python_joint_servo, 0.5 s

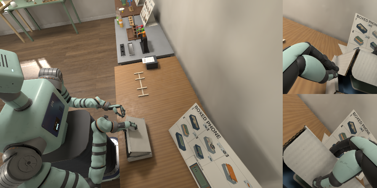R joints 35 23 -51 124 33 -119 100, 429 -43 919, 26 1 -97, 97 4 26, 52, tips 13 4 105, 18 68 105, 3 69 105. L joints -14 10 -24 128 15 -39 83, 383 70 898, 42 -83 -38, -89 -45 0, 0, tips 11 -34 104, 18 -40 105, 4 -43 105. Torso joints 274. Base. Camera 515 -382 1692, 2 61 -79, 98 -15 -9
right.servo_j([0.616, 0.398, -0.888, 2.170, 0.571, -2.072, 1.749])
right.gripper.move(0.052)
right.move_thumb(0.013, 0.004, 0.105)
right.move_index(0.018, 0.068, 0.105)
right.move_middle(0.003, 0.069, 0.105)
left.servo_j([-0.247, 0.178, -0.417, 2.231, 0.263, -0.680, 1.455])
left.gripper.move(0.000)
left.move_thumb(0.011, -0.034, 0.104)
left.move_index(0.018, -0.040, 0.105)
left.move_middle(0.004, -0.043, 0.105)
torso.move(0.274)
base.move(0.000, 0.000, 0.000)

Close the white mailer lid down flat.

right.servo_j([0.587, 0.472, -1.049, 2.170, 0.298, -1.922, 1.823])
right.gripper.move(0.037)
right.move_thumb(0.013, 0.010, 0.105)
right.move_index(0.018, 0.065, 0.105)
right.move_middle(0.003, 0.067, 0.105)
left.servo_j([-0.239, 0.232, -0.396, 2.354, 0.311, -0.804, 1.539])
left.move_thumb(0.012, -0.037, 0.102)
left.move_index(0.019, -0.042, 0.104)
left.move_middle(0.003, -0.043, 0.105)
